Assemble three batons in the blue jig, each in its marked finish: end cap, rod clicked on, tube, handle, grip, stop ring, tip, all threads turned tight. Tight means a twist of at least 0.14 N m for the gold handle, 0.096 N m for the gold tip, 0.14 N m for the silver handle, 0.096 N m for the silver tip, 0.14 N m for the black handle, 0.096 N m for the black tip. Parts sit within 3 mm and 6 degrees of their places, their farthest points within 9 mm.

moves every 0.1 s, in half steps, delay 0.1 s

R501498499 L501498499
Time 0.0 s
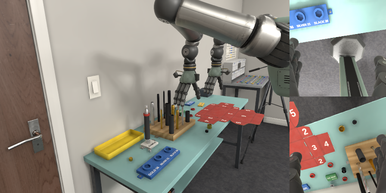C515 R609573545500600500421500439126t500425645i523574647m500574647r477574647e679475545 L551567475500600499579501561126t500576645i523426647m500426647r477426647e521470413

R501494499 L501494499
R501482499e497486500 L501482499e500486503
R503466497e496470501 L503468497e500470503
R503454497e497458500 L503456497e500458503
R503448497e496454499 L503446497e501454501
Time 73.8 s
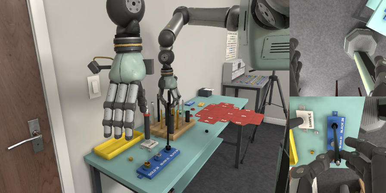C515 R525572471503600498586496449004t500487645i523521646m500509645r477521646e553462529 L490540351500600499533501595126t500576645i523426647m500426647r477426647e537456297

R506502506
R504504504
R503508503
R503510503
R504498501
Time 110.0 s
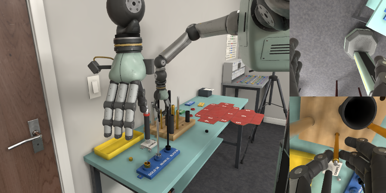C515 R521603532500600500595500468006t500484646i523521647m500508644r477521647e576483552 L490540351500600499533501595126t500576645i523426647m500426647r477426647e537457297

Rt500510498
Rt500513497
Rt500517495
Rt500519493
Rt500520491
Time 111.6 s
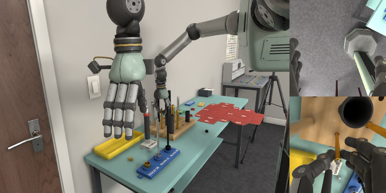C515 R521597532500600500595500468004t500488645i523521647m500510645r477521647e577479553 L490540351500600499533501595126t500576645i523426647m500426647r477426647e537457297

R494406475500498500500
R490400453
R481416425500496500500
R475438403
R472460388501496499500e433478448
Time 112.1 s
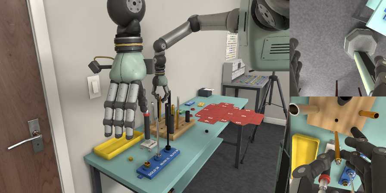C515 R517575516499600500595501470004t500488645i523521647m500510645r477521647e574468550 L490540351500600499533501595126t500576645i523426647m500426647r477426647e537457297

R471474384e425484437
R470482383500498500500
R471482381500496500500
R474486384
R472490383497496500500
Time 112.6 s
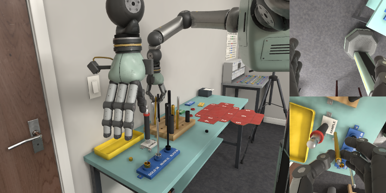C515 R509570487500600501596500473004t500488645i523521647m500510645r477521647e554466532 L490540351500600499533501595126t500576645i523426647m500426647r477426647e537457297

R472494383
R471498384500498500500e444504403
R471506381501496501500
R471514384
R474528396499498501500
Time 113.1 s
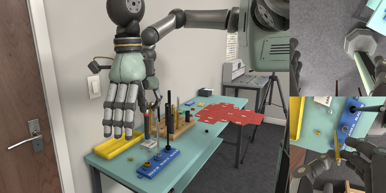C515 R501570454501600501597500476004t500488645i523521647m500510645r477521647e540469505 L490540351500600499533501595126t500576645i523426647m500426647r477426647e537457297

R480540412499498501500
R487550436499498501500
R493550465499498501500
R498540484
R501524496
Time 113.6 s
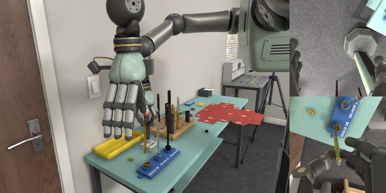C515 R496583435501600501597499478004t500488645i523521647m500510645r477521647e536479489 L490540351500600499533501595126t500576645i523426647m500426647r477426647e537457298

R503510503
R503502503
hold
hold
hold
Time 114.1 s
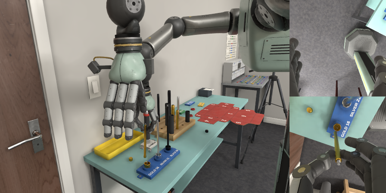C515 R496585435500600500597500478004t500488645i523521647m500510645r477521647e536480488 L490540351500600499533501595126t500576645i523426647m500426647r477426647e537457297

hold
hold
R504496504
hold
hold
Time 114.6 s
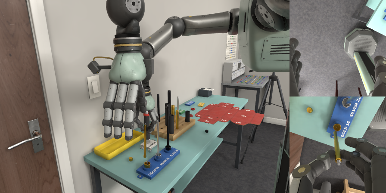C515 R496585435500600500597500478004t500488645i523521647m500510645r477521647e536480489 L490540351500600499533501595126t500576645i523426647m500426647r477426647e537457297

hold
hold
R504500501501500499500
R503504503
R503508503500500497500
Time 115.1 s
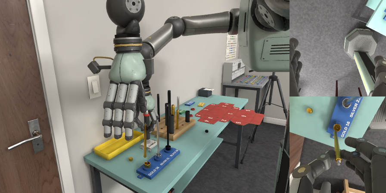C515 R496585435501600501597499478004t500488645i523521647m500510645r477521647e536480488 L490540351500600499533501595126t500576645i523426647m500426647r477426647e537457297

R503510503
R504512504500500497500
R503512506499500496500
R501510504
R503510503500500497500
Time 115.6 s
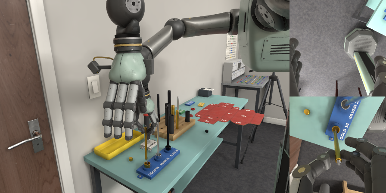C515 R496589436504600500597496478004t500488645i523521647m500510645r477521647e536483487 L490540351500600499533501595126t500576645i523426647m500426647r477426647e537457297

R504508504
R503506503
R503502503499500499500
hold
R503498503500500500500
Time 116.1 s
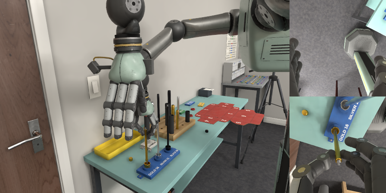C515 R496591437506600500597494478004t500488645i523521647m500510645r477521647e536484486 L490540351500600499533501595126t500576645i523426647m500426647r477426647e537457297

hold
hold
hold
R504498501
R504500501
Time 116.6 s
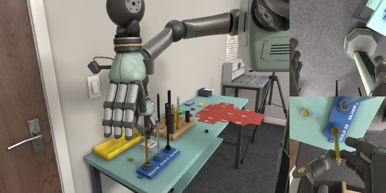C515 R496591437506600500597494478004t500488645i523521647m500510645r477521647e536484486 L490540351500600499533501595126t500576645i523426647m500426647r477426647e537457297

R504502501
R504504501
R504506501
R501508501
R501508501
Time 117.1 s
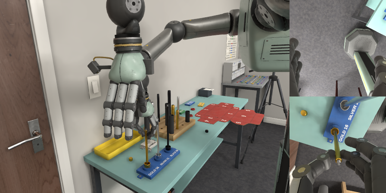C515 R496593437506600500597494478004t500488645i523521647m500510645r477521647e536486485 L490540351500600499533501595126t500576645i523426647m500426647r477426647e537457297

R504508501
R504510501
R501510501
R500508503
R501506504
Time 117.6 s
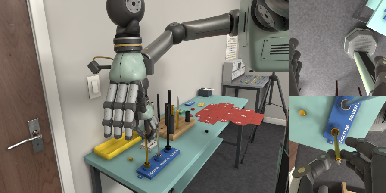C515 R496596437506600500597494478004t500488645i523521647m500510645r477521647e536488484 L490540351500600499533501595126t500576645i523426647m500426647r477426647e537457297

R503504503
R504498501
hold
hold
hold
hold
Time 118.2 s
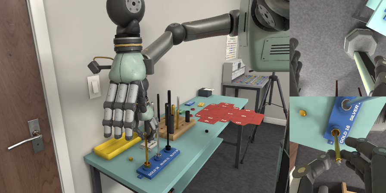C515 R496596437506600500597494478004t500489645i523521647m500510645r477521647e536488484 L490540351500600499533501595126t500576645i523426647m500426647r477426647e537457298

hold
Rt500499500m500486494
Rm500495498
Rm500501500
Ri500501500r500501500
Rt500502499i500502500m500502500r500502500
Rt500501499m500501500
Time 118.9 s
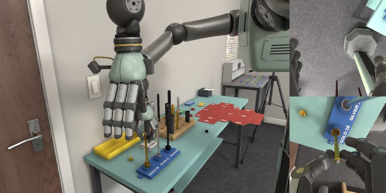C515 R496596437506600500597494478008t500486646i523521647m500512645r477521647e536488484 L490540351500600499533501595126t500576645i523426647m500426647r477426647e537457298

Rt500498499i500504500m500503500r500504500
Rt500491500i500507500m500509501r500507500
R504502501t500485500i500509500m500513501r500509500
R504504501500500503500t500485500i500511500m500514501r500511500
R503510503t500486500i500511500m500513501r500511500
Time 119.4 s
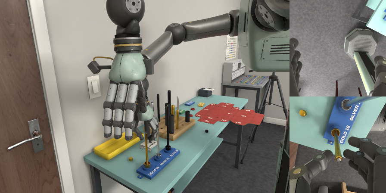C515 R496597437505600500597495478032t500475645i523531647m500524646r477531647e536488485 L490540351500600499533501595126t500576645i523426647m500426647r477426647e537457298

R503516503500500506500t500489500i500509500m500510500r500509500
R503520500500500506500i500505500r500505500
R504520501500500506500i500501500r500501500
R503516503i500499500r500499500
R501510504500500503500i500498500r500498500
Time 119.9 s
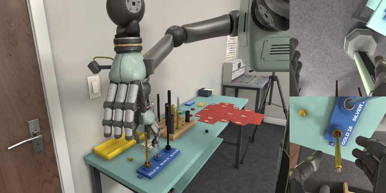C515 R496602437501600500598499478051t500465645i523539647m500534646r477539647e537491485 L490540351500600499533501595126t500576645i523426647m500426647r477426647e537457298

R503504503500500503500i500497500r500497500
Ri500497500r500497500
Ri500497500r500497500
hold
Ri500498500r500498500
